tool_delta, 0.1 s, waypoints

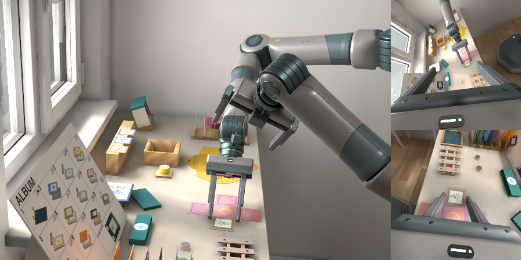R 122 766 1358, -9 72 -69, -99 0 13, 64. L 137 445 1177, -15 68 72, 92 36 -15, 128. Base. Camera 784, 2 36 93, 100 -6 0

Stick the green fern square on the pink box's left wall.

R505504497500501502501 L501500501 B500500500
